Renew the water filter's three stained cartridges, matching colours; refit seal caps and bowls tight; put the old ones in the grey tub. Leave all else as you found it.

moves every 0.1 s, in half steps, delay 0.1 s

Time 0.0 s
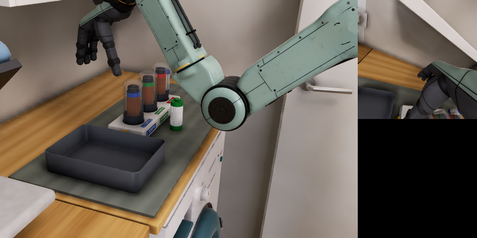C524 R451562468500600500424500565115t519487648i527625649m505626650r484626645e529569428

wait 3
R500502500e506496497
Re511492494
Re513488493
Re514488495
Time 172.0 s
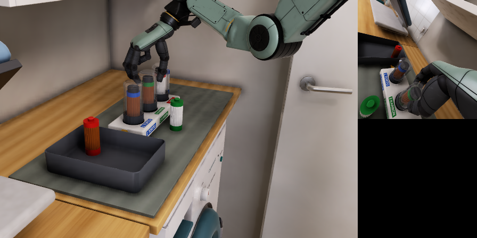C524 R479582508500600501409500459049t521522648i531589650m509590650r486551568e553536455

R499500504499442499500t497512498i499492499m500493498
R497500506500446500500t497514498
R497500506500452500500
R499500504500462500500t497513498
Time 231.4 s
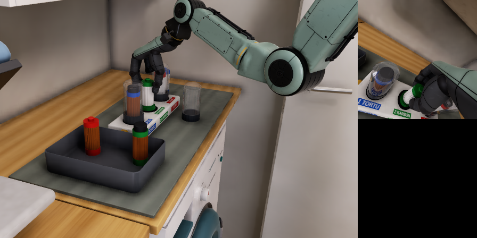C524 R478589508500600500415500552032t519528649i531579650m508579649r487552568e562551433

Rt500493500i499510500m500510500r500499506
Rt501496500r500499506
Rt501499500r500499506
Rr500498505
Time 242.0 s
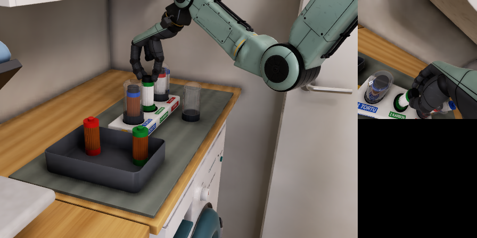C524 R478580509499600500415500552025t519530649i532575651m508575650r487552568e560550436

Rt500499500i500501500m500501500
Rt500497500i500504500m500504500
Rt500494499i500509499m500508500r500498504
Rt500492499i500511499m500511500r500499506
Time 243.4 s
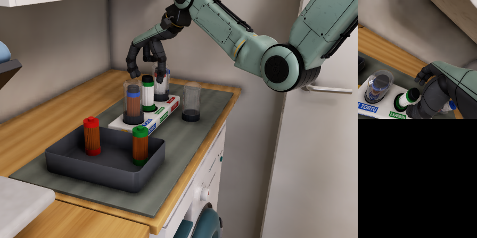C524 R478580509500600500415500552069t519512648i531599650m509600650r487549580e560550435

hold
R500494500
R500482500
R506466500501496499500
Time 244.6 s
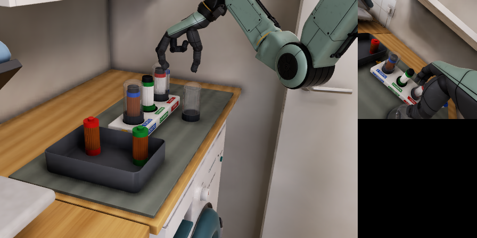C524 R504574513500600500402499519069t519512648i531600650m508600650r487549580e569550441

R541528508499482499500
R520524503499488499500
R507514502
hold
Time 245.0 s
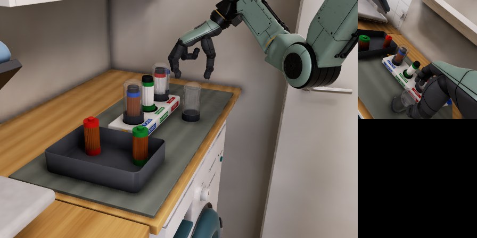C524 R512579515500600500400500507069t519512648i531600650m508600650r487549580e574550443

hold
R499502499t500501500m500499500
R500518500
R500536500
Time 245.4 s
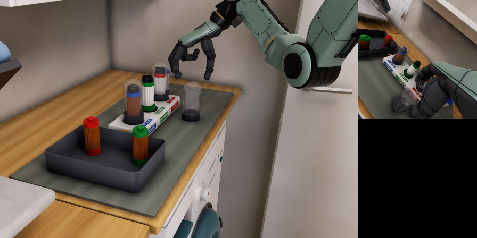C524 R512580515500600500400500507068t519512648i531600650m508600650r487549580e574550443

R500550500
R500552500
R500542500
R500526500
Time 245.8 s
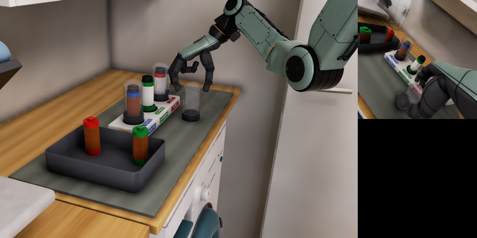C524 R512591515500600499400500507067t519513649i531600650m508599650r487549580e574551441

R501512499
R501504499
hold
hold
Rt500504500i500496500m500497500
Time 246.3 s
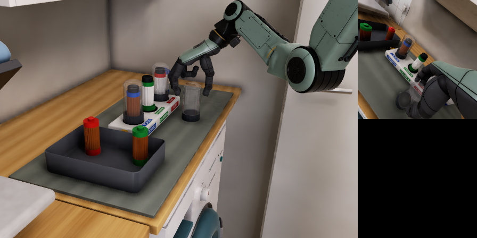C524 R512593515500600500400500507067t519513649i531600650m508599650r487549580e575552440

Rt500505500i500495500m500495500
Rt500505500i500495500m500495500
Rt500504500i500495500m500495500
Rt500504500i500495500m500495500
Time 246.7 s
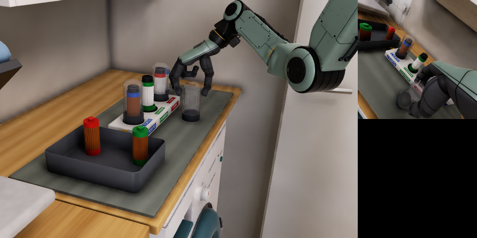C524 R512593515500600500400500507058t519517649i531594650m508594650r487549580e575552440

Rt500504500i500495500m500495500
Rt500498500i500495500m500495500
Ri500501500m500495500
Rt501506500i500499500m500499500
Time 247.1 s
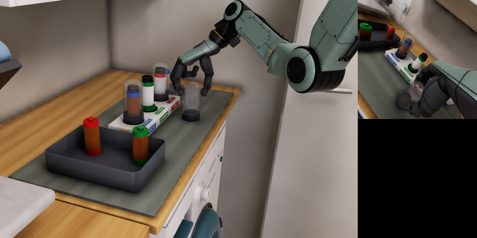C524 R512593515500600500400500507052t519517649i531589650m508588650r487549580e575552440

Rt501517498i499494499m500497499r500500497
Rt502525496i499490498m499493497r500500496
Rt502523496i499489498m499490497
R499490499t502524496i499487498m500488497r500500497
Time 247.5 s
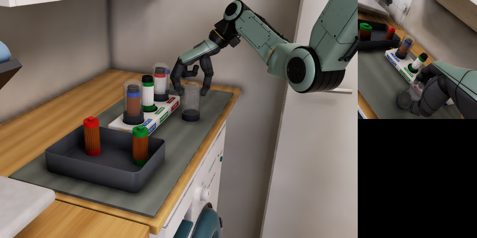C524 R512593515500600500400500507048t519521649i531589650m508588650r487549576e575552440

R499474499500496500500r500500497
R499448501501490501500t502523495r500500497
R499422501500482500500r500500497
R494408500500476500500r500501497
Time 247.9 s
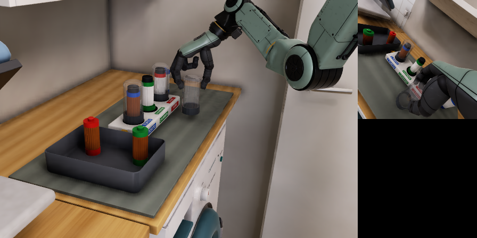C524 R512585515500600500400500502048t519521649i531589650m508588650r487549573e574551441

R489404500500472500500
R479408495499472499500r500501497
R465412492499472499500
R445426489499472499500
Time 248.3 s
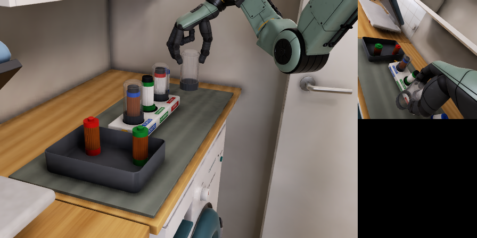C524 R509565514500600501402500482048t519521649i531589650m508588650r487550569e570545451

R424444485497474500500r499502499
R414458483497474500500
R411462483500472500500
R417472483501474501500
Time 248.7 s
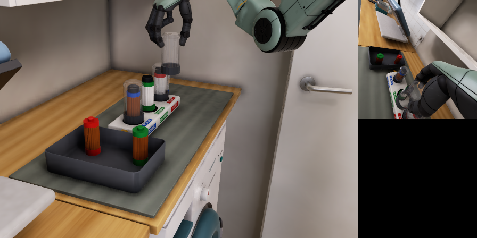C524 R492553511500600500408500462048t519521649i531589650m508588650r486552568e558535460

R427490485500478503500
R448508489499482501500
R475520494500488500500
R493522498501494501500
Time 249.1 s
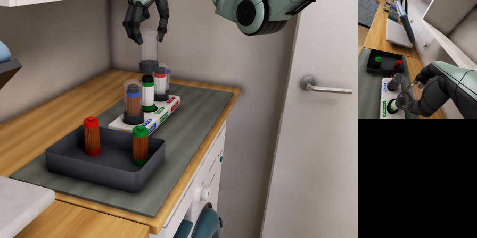C524 R478552508501600499415500447048t519521649i531589650m508588650r486552568e547526463

hold
hold
hold
hold
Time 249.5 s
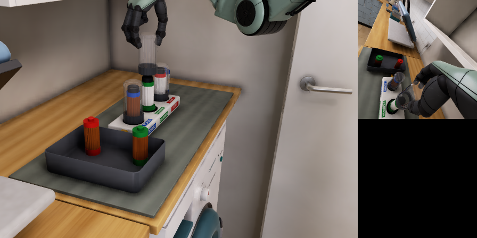C524 R478555508500600500416500446048t519521649i531589650m508588650r486552568e547526463

R501508499500496500500
R504520499500492500500
R503534500500486500500
R500546500500482500500
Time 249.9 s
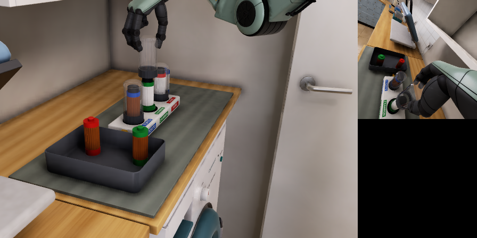C524 R478559508500600500419500441048t519521649i531589650m508588650r486552568e547526463

R500556500500478500500
R500560500500478500500
R500558500500478500500
R500554500500478500500
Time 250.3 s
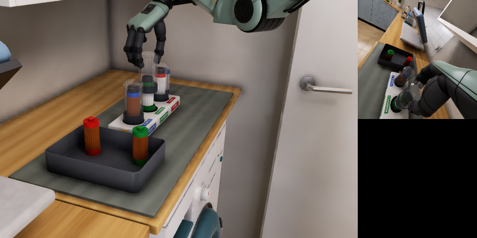C524 R478572508500600499431500428048t519521649i531589650m508588650r486552568e545524464

R500544500501482501500
R500534500501486501500
R500524500500492500500
R500514500501496499500
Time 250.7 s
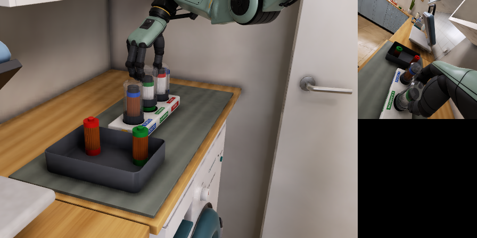C524 R478580508500600499439499421048t519521649i531589650m508588650r486552568e544521466

hold
R501500499500498500500
hold
hold
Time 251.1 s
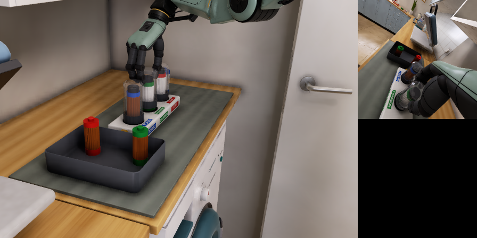C524 R478581508500600500440500420048t519521649i531589650m508588650r486552568e543519467

R500502500500516500500
R499502499500534500500
R500502497501548499500
R500502497501560499500
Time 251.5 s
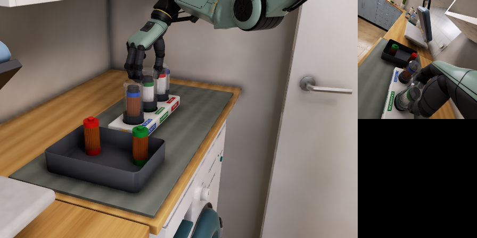C524 R478581508500600499427500431048t519521649i531589650m509587650r486552568e545524464

R499502499501566501500
R500502497501572501500
R500502497500580500500
R499502499500580500500
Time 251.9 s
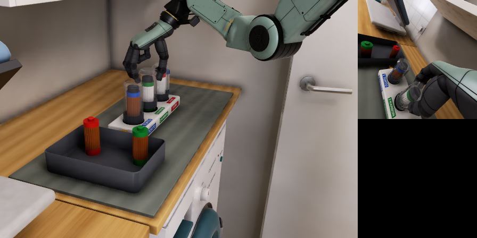C524 R478581508500600500403500476048t518521648i531588650m509587650r486552568e554538453

R499502499500576500500
R499502496501576499500
R499502496501574499500t505525496
R497500497501570499500
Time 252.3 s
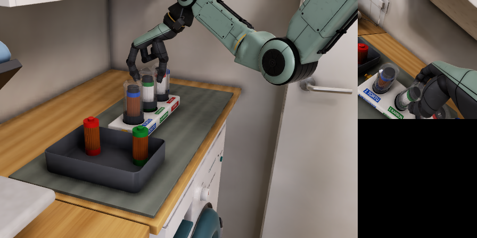C524 R478581508500600500406500534048t517521648i531588650m508587650r486552568e560548440

R497500497501568499500
R497500497501568499500
R496500496500568500500
R496502496500568500500
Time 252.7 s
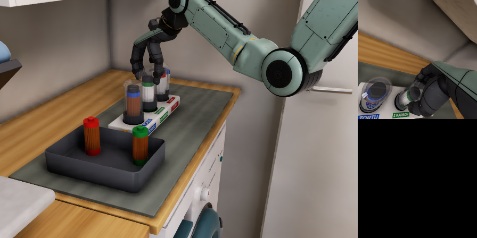C524 R479581508500600499435500576048t518521649i531588650m508587650r486552568e560551432

R496500496501570499500
R494500497501570499500
R494500497501572499500
R494500497500574497500
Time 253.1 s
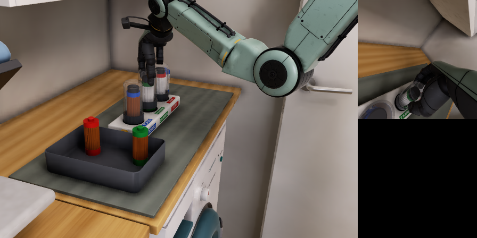C524 R479581508499600500483500598048t518521649i531588650m508587650r486552568e555550429

R493500498499578499500t506525495
R493500498500580500500
R493500498501574499500
R493500498500558497500
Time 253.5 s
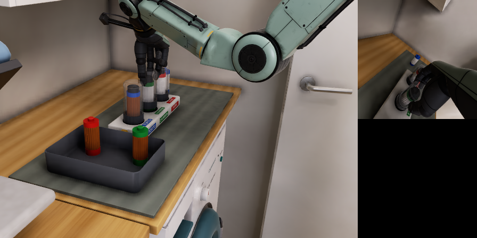C524 R479581508499600500540500592048t518521649i531588650m508588650r486552568e543543432

R493500498499538499500
hold
R494500500500504500500
Rt507524495i498487497
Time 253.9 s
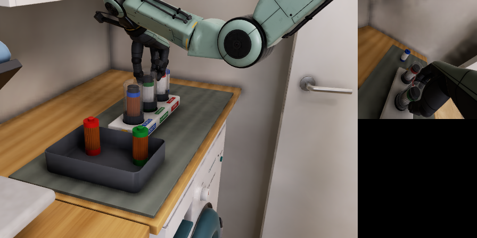C524 R479581508500600500560500580048t518521649i531589650m508588650r486552568e535537435

hold
R497500500
hold
hold
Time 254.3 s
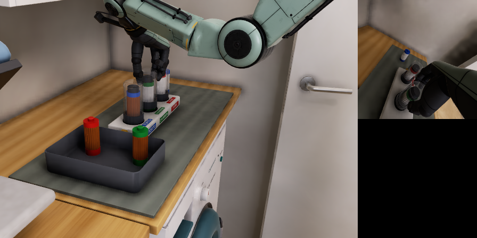C524 R479581508500600500560500580048t520521649i531589650m508588650r486552568e535537435

hold
R493500501500498500500t503517497i499490498m500492497
R491500503500496500500t501505500i500497500m500498500
R491500503500492500500t500499500i500501500m500501500
R493500501500488500500
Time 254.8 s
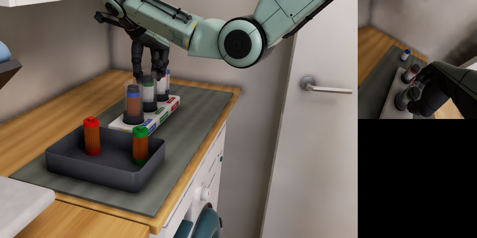C524 R479581508500600500559499581050t520520649i531590650m508589650r486552568e536538435

R494500500500478500500t501500500i500501500
R494500500499464501500t501499500m501500500
R496500501499444501500t501497500i500503500m500502500
R499502499501428501500t500494500i500506500m500507500r500498504
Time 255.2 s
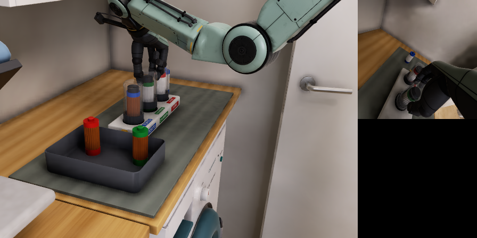C524 R478581508500600500545500589053t520519649i531591650m508591650r486552568e539541433

R501500499501422501500t500496500i500505500m500508499r500499506
R500500500500424500500t499499500m500504500r500499506
R501500501500426500500r501499506
R500500500500428503500m500499500r501498505
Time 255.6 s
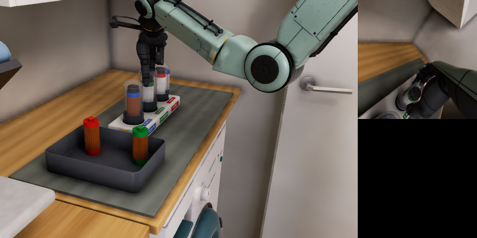C524 R478581508501600500491500600064t520515649i531597650m508598650r486551573e551548429

R500500500500432503500m500499500r500498504
R501500501499432501500
R501500501499432501500
R500500500499432501500r500500501
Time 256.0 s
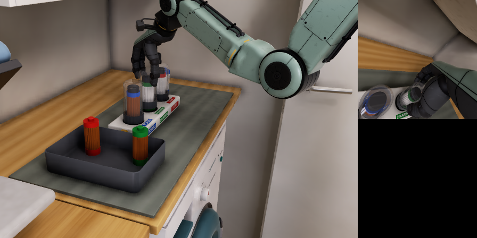C524 R478581508501600500441500581062t519515649i531597650m508597650r486548579e559551430

R500500500499432501500
R500500503499430501500
R501500501499430501500
R500498500499430501500
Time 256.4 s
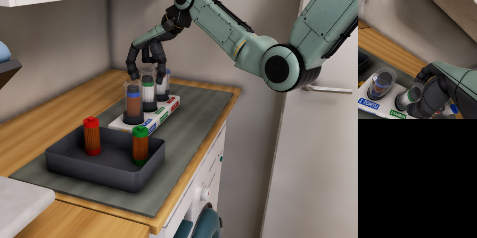C524 R478581508501600501409500540062t519515649i531597650m508597650r486548580e560549437

R500500500497426500500
R499500501497424500500
R500500503497422500500
R501498501499424499500
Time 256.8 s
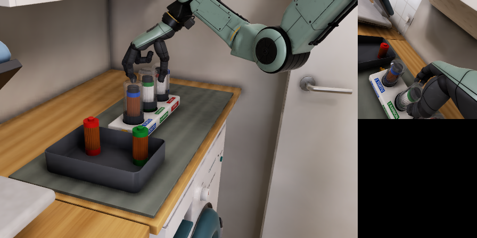C524 R478581508500600501401500486062t519515649i531597650m508597650r486548580e556542449

R500498500499428499500
R499498499497434500500
R500498500497440500500
R500498500500446500500
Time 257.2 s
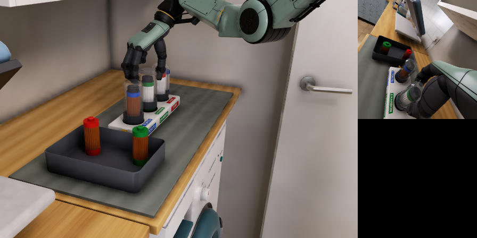C524 R478582508500600500423500436062t519515649i531597650m508597650r486548580e548528461

R500496500500454500500
R500496500500466500500
R500498500500482500500
R501500499
